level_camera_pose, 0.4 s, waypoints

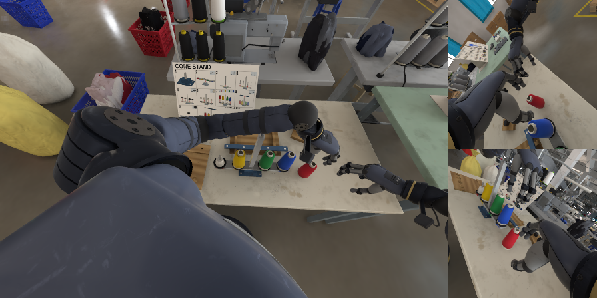R 453 565 189, -31 93 18, -53 -32 79, 60, tips 15 9 125, 24 84 125, 7 84 125, -10 40 66, -21 39 59. L 311 493 245, 9 100 4, -98 8 19, 60, tips 15 -9 124, 24 -84 126, 6 -84 126, -10 -40 66, -22 -39 59. Base. Head 44 60. Camera 724, 0 87 50, 100 0 0
R613641297469593518447468579060t500500500i500500500m500500500r500500500l500500500 L578623311509600504402508519060t500500500i500500500m500500500r500500500l500500500 B500500500 E500500

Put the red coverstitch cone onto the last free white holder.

Rm500501500 L586630311503600504403504476061 E499500
